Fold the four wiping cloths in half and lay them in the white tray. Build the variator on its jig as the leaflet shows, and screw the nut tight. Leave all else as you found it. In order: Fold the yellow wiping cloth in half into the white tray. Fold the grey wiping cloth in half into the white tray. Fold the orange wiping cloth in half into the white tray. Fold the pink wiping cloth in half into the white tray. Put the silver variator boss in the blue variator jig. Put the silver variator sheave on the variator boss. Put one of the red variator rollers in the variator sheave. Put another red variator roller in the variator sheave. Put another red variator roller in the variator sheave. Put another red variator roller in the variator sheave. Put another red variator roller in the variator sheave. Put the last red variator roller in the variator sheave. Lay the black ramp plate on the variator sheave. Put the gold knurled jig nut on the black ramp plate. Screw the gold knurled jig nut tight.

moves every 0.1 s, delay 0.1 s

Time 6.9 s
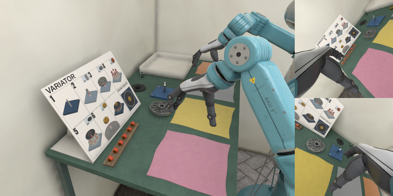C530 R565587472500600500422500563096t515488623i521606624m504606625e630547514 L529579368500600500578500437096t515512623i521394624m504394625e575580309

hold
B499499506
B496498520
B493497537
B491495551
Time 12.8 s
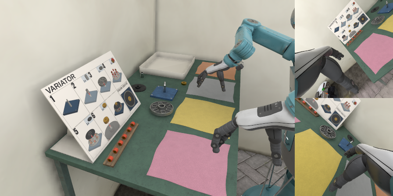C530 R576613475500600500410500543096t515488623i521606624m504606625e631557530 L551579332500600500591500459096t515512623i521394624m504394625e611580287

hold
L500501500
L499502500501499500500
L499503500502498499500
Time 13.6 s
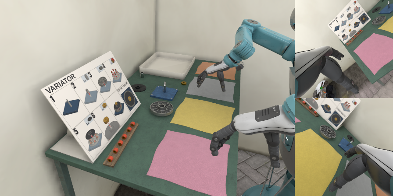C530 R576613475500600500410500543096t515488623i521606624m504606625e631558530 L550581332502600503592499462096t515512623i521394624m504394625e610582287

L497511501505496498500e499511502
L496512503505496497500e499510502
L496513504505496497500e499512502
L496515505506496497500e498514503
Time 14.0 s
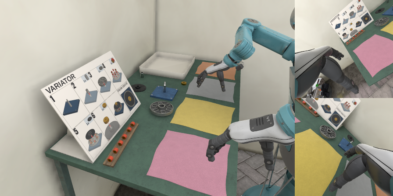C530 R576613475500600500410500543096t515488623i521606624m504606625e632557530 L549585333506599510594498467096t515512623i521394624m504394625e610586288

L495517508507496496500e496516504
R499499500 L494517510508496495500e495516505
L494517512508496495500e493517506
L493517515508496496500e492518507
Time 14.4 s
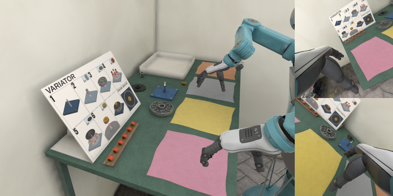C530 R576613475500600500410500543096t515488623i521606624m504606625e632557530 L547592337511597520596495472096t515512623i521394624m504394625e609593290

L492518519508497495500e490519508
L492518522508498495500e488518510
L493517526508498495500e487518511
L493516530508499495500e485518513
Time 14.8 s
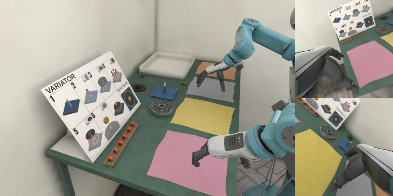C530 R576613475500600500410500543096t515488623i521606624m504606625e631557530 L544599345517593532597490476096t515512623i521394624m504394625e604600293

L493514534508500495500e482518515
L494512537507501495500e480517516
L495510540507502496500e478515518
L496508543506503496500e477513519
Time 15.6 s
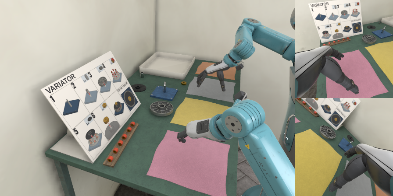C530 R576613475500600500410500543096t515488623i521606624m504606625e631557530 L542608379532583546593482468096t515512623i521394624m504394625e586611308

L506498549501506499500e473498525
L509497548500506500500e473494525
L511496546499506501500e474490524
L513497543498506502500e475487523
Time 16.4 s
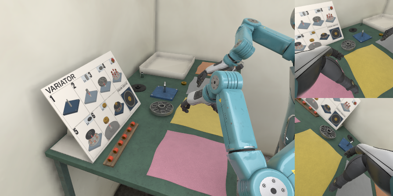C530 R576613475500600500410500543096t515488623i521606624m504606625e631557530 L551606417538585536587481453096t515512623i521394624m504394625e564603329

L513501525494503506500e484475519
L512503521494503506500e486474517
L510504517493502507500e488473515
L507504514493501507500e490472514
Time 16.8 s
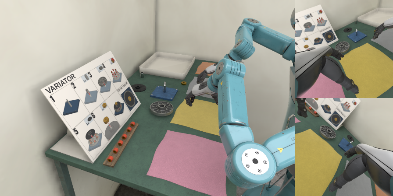C530 R576613475500600500410500543096t515488623i521606624m504606625e631557530 L557607428532591526585484450096t515512623i521394624m504394625e557593338

L506505510493501507500e492473513
L503506507493500507500e493474511
L501505505494500508500e495475510
L500504503494499508500e497474510
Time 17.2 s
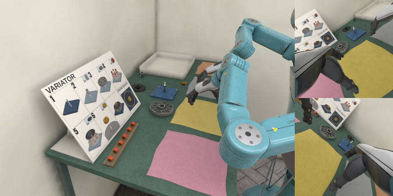C530 R576613475500600500410500543096t515488623i521606624m504606625e631557530 L559610432522596515586488451096t515512623i521394624m504394625e553581344

L499504501494499507500e498477508
L497504499495498506500e499479506
L495504498495498506500e499481504
L495503497496499506500e501482505
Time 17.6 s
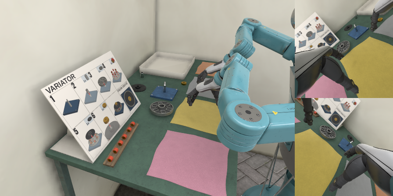C530 R576613475500600500410500543096t515488623i521606624m504606625e631557530 L558612432511599508588494454096t515512623i521394624m504394625e552571347

L496502497496499505500e501484504
L496502497497498504500e501487503
L495501497497498504500e501489503
L496500498498499503500e501491502
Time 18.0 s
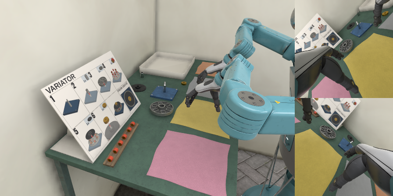C530 R576613475500600500410500543096t515488623i521606624m504606625e631557530 L556613431504600502590498456096t515512623i521394624m504394625e553565349

L498501498499499502500e501494501
L499501499
hold
hold
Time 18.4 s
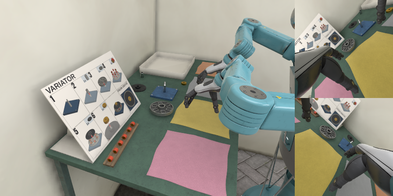C530 R576613475500600500410500543096t515488623i521606624m504606625e632557530 L554613430500600500590500457096t515512623i521394624m504394625e553562349

R500502500t500502501i500498501m500498500 L500502500t500498501i500502501m500502500
R500505500t500507501i500493501m500492500 L500505500t500493501i500507501m500508500
R501508500t500511501i500489501m500488500 L500508500t500489501i500511501m500512500
R501510500t500512501i500487500m500488500 L500510500499501500500t500488500i500513500m500512500
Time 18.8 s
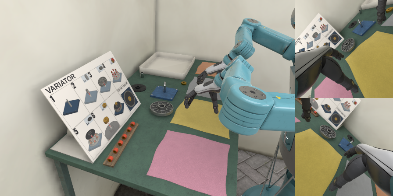C530 R576614475500600500410500543096t515490624i521603625m504604625e631557530 L554614430500600500590500457096t515510624i521397625m504396625e553562349

R500512500t500512500i500489500m500488500 L501512500t500488500i500511500m500512500
R500513500t500504500i500498500m500498500 L501513501t500496500i500502500m500502500
R501514501t500518500i500490501m500494500 L501514501t500481500i500511500m500508499
R501514501t500503500i500496500 L500514501t500496500i500504500m500504500
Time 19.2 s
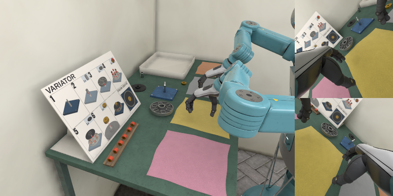C530 R576619475500600500410500543070t515504624i521589625m504590625e631560530 L554619430500600499590500456070t515496624i521411625m504410625e552565350

R501515500t500510500i500494500 L501514500t500489500i500506500
R501514500t501523496i500484498m500489499 L500514500t500505500i500499500
R501514500t500497500i500501500m500499500 L500515500t500504500m500501500
R500514501 L501515500e499505502
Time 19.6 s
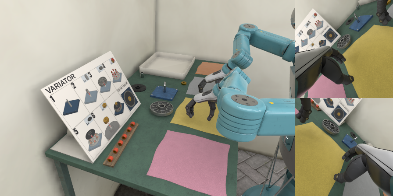C530 R576625475500600500410500543051t515517624i521581626m504585625e630564530 L555625430500600500590500456056t515487625i521416626m504414625e552569351

R500513501 L500512500i500499500
R501511501 L500510501
R500508500 L500508501
R500506500e499500499 L501506500
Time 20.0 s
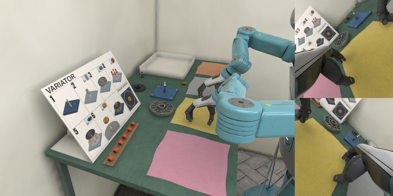C530 R576630476500600500410500543061t515509625i521585626m504585625e629568531 L555630430500600500590500456061t515492624i521415626m504415625e552571351

R500503500 L500503500
L500501500
hold
hold
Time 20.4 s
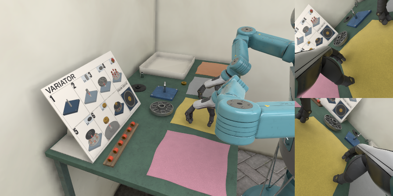C530 R577632476500600500410500543062t515508625i521585626m504586625e629568530 L555632431500600500590500456062t515492624i521415626m504415625e551572352

hold
R500501500 L500501500
R500503500 L500503500
R500504500 L500504500
R500503500 L500503500
R500502500 L500503500
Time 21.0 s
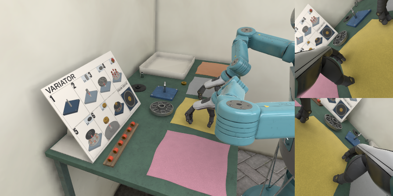C530 R577633476500600500410500543062t515508625i521585626m504586625e629568530 L555633431500600500590500456062t515492624i521415626m504415625e551573352

R500502500 L500503500
R500503500 L500503500
R500503500 L500503500
R500503500 L500503500
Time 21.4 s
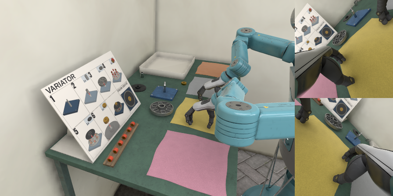C530 R577634476500600500410500543062t515508625i521585626m504586625e629569530 L555634431500600500590500456062t515492624i521415626m504415625e551574352

R500503500 L500503500
hold
hold
L500502500
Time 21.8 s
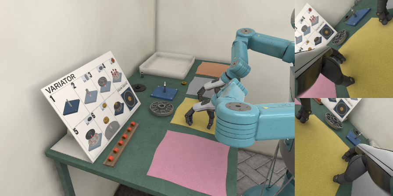C530 R577635476500600500410500543062t515508625i521585626m504586625e629570530 L555635431500600500590500456062t515492624i521415626m504415625e551574352

R500502500 L500503500m500499501
R500503500
Rt500500499 Li500499500
hold
hold
R500503500m500500501
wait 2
Rt500507500i500496499m500495500 Lt500495500i500504500m500505500
hold
Rt500506501i500496500 Li500505500
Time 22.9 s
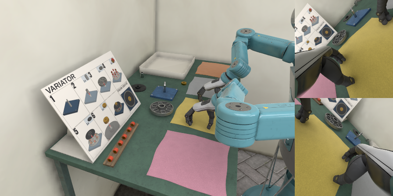C530 R576635476499600500410499543061t515509624i521584626m504585625e629570530 L555635431499600500590501456061t515492624i521415626m504415625e551574352

Rt500506500i500495500m500499500 Lt500495500i500505500m500505500
Ri500495500 Li500505500
Ri500495500 Lt500495500i500505500m500501500
Rt500505500i500495500m500500501 Li500505500
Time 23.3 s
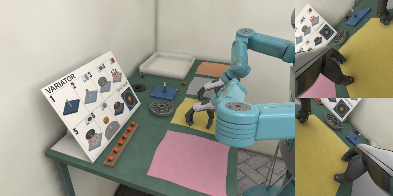C530 R576635476500600500410500543054t515512624i521578625m504585625e629570530 L555635431499600500590501456055t515489625i521421626m504417625e551574352

Lt500496500i500506500
Rt500505500i500496500 Lt500495500
Ri500496500 Li500506500
Rt500505500i500496500 Li500502500
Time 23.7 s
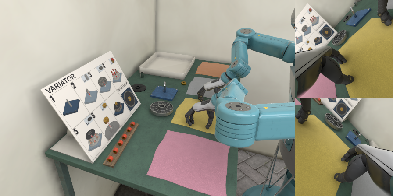C530 R576635476499600500410499543049t515515624i521573625m504585625e629570530 L555635431499600500590501456052t515487625i521423626m504417625e551574352

Ri500496500 Lt500495500
Ri500496500 L501504499
Rt500505500i500496500 Li500502499
Ri500496500 Lt500495499
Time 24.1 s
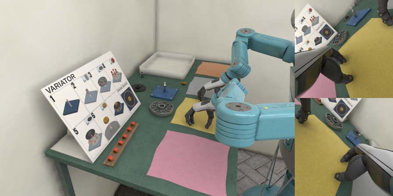C530 R577635476499600500410499543045t515516624i521568625m504585625e629570530 L555635431499600500590501456050t515484625i521422626m504417625e551574352

Rt500505500i500496500 L500503499i500502499
Rt500505500i500496500 Lt500495500
Rt500501500i500496500 Lt500496500m500500501
R500503501i500496500 L500503500t500497500
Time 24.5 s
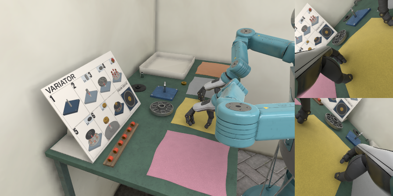C530 R577635476500600500410500543042t515517625i521563625m504585626e629570530 L555635431500600500590500456046t515481624i521424625m504416625e551574352

Ri500495500m500499500 Lt500496500
Ri500495500
R500503500i500495500 Lt500496500
Ri500495500 Lt500495500
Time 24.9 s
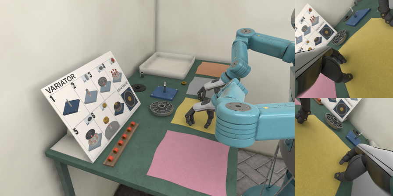C530 R577635476500600500410500543040t515516625i521558625m504585626e629570530 L555635431500600500590500456045t515480625i521424625m504416625e551574352

Ri500495500
Ri500495500 L499503500
R500504500i500494500 Lt501491498i500505500m500504499
Ri500494499 Lt502475493i500515497m500509498
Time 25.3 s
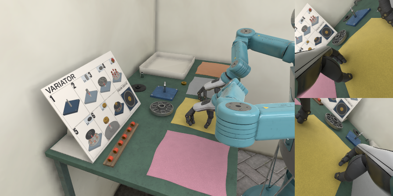C530 R577635476500600500410500543037t515516625i521553626m504585625e629570530 L555635431500600500590500456044t515479625i521424625m504416626e551574352

Rt501511499i500494498m500497500 Lt504462485i499524494m500515497
Rt502527494i498486493m501491499 Lt504464484i499524492m501516497
R501503501t504542486i497479488m501485497 Li499517494m501514497
R500500500t505540483i496479487m501482496 Lt498521509i501492504m500498502
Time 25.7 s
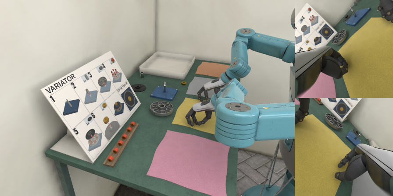C530 R576635476500600500410500543026t515523624i521544623m504584625e629570530 L555635431500600500590500456000t517449615i520442621m504428623e551575352

Rt505530486i496483490m500485497 Lt499518509i501495504m499500503
Rt507527487i496481488m500491498 Lt499514508i501496503m499500503
Rt508519491m500493499 Lt500503503i500500502m500502502
Rt508518492 Lt500497501i500502501m500504501
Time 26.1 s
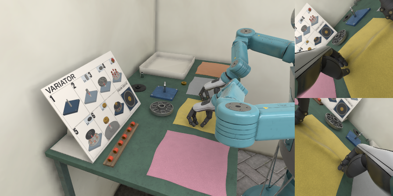C530 R577635475500600500410500543000t511548616i520537620m504566622e629570530 L555635431500600500590500456013t515464624i521439625m504432625e551574352

Rt508518491m500496499 Lt500495500i500503500m500504500
Rt508519490m500496499 Lt500494500i500505500m500505500
Rt508519490 Lt500494500i500505500m500506500
Lt500494500i500505500m500501500
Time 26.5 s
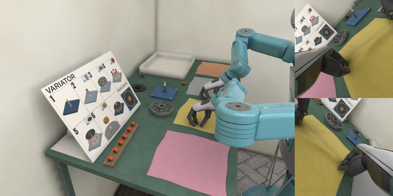C530 R576635476500600500410500543000t511550617i520536619m505562621e629570530 L555635431500600500590500456008t515461625i521442625m504434625e551574352

Rm500495499 Lt500493499i500506500
Rt508519490 Lt500493499i500506500
Lt500498499i500506499
L499503500t501488496i499508497m500505499
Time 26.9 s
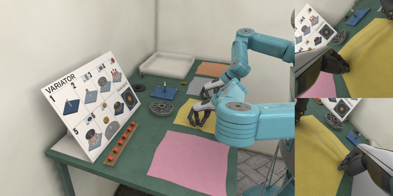C530 R577635475500600500410500543000t511551617i520536619m504561622e629570530 L555635431500600500590500456002t515458626i521447626m504435626e551574352

Lt503470487i498519491m500512496
Rt509519489 Lt506456477i497527485m501516494
Lt507456475i497529484m501513494
hold
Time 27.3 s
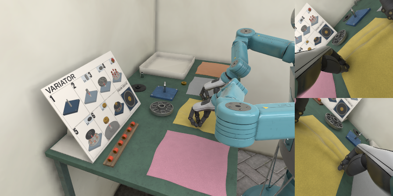C530 R577635476500600500410500543000t510551617i520536619m504561622e629570530 L555635431500600500590500456000t511450623i521452625m504443623e551574352

Lt509465478
hold
Lm500511495
hold
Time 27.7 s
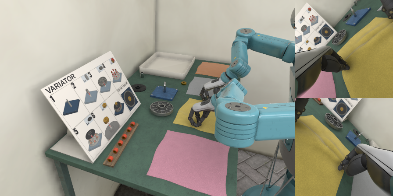C530 R576635476500600500410500543000t511551617i520536619m504561622e629570530 L555635431500600500590500456000t512448622i521454624m504442624e551574352

hold
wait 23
R499500500 L500499500
R499498500 L500497500
R500495500 L500495500
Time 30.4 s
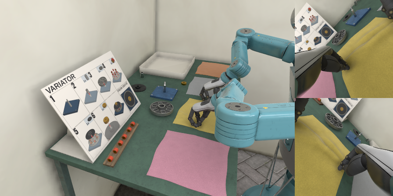C530 R576635476500600500410500543000t511551617i520536619m504561622e629570530 L555635431500600500590500456000t511447622i521455624m503442623e551574352

R500493500 L500493500
R500491500m500497499 L500491500
R500490500 L500490500
R500491500 L500491500t506485491i498511494m501506498
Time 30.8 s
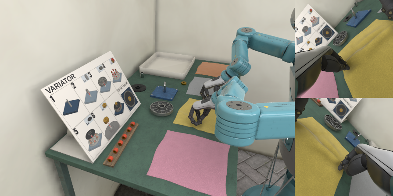C530 R576632475500600500410500543000t511552617i520536619m504560622e629568530 L555632431500600500590500456000t511447622i521455624m503442623e551573352

R500492500 L500492500t505490495i499507495m501503500
R500494500t504486508i502510505m500504503 L500494500t504494497i500504496m501502500
Rt504489508i502513506m500501503 Lm500502500
Ri501512505m500500503 Lt502501500i501498500m500500501
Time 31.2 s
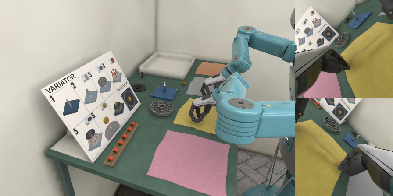C530 R576628475500600500410500543000t511551618i520538621m504560623e630566530 L555629431500600500590500456000t512448622i521456622m504441624e552571351

R500500500t505493504i501511503m500494501 L500500500t501506502i501496502m500498501
Rt505485502i501517502m500500501 Lt500514505i501489504m500492502
Rt505480502i501519502m500507500 Lt499537506i504471507m499478504
Rt504477501i500520500m500514499 Lt500551502i504449503m500459501
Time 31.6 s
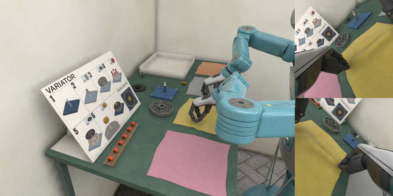C530 R576628475500600500410500543000t511544623i521549625m504559626e630566530 L555629431500600500590500456000t511451623i523453623m503438626e552571351

Rt501479500i500522499m500517499 Lt502549497i502454499
Rt500480500i499521500m500518500 Lt502534494i500466495m501477497
Rt500481500i500521500m500518500 Lt502518496i496484496m501489497
Rt500481500i500519500m500518500 Lt501507498
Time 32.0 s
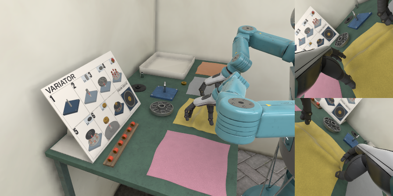C530 R576628475500600500410500543044t515517624i521576625m504577625e630566530 L555629431500600500590500456090t513505625i526400626m503399627e552571351

Rt500481500i500518500m500518500 Li496499499
Rt500482498i500517498m500518500 Lt501501500i498500500
hold
Ri500506499m500507500 Lt501500500i499500500
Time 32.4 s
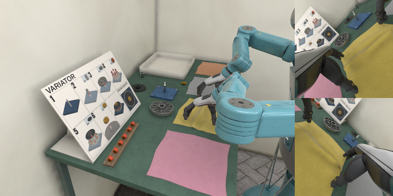C530 R576628475500600500410500543091t515494624i521600626m504599626e629566530 L555629431500600500590500456096t514512623i522394624m504393625e552571351

hold
hold
hold
hold
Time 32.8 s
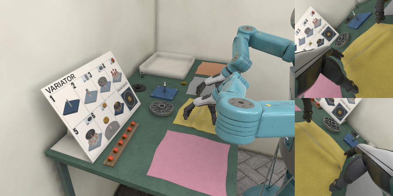C530 R576628475500600500410500543096t515488623i521606624m504606626e629566530 L555629431500600500590500456096t515512623i521394624m504393625e552571351

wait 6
R500501500
L501500500
hold
R501500500
hold
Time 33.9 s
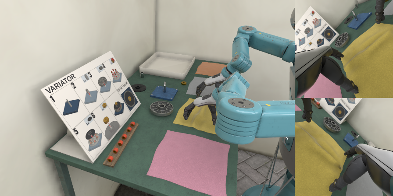C530 R576629475500600500410500543096t515488623i521606624m504606626e629566530 L555629431500600500590500456096t515512623i521394624m504393625e552571351

R500501500 L501501499
R500501500
hold
hold
hold
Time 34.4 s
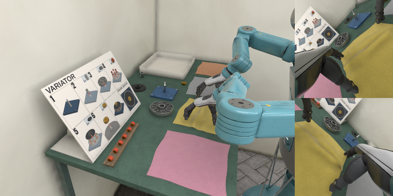C530 R577629475500600500410500543096t515488623i521606624m504606626e629567530 L555629430500600500590500456096t515512623i521394624m504393625e552571351

R500501500
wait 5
L501500500
hold
L500500500
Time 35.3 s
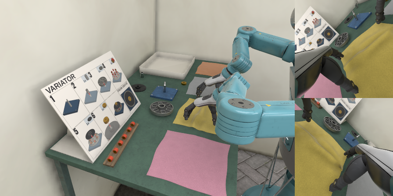C530 R577629475500600500410500543096t515488623i521606624m504606626e629567530 L555629430500600500590500456096t515512623i521394624m504393625e552571351

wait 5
R500501500 L500501500
R500503500 L500503500501500500500
R501506500 L500506500
R501507499 L500508500
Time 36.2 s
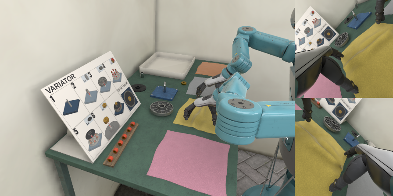C530 R577630475500600500410500543096t515488623i521606624m504606626e629567530 L555629430500600500590500456096t515512623i521394624m504393625e552572351

R500508499 L500508500
R500508500500501500500 L501507500
R500506500 L501506500
R500504500 L500504500
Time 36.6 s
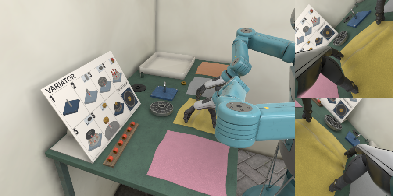C530 R577633475500600500410500544096t515488623i521606624m504606626e629569530 L555633430500600500590500456096t515512623i521394624m504393625e551574351

R500503500
L500501500
hold
hold
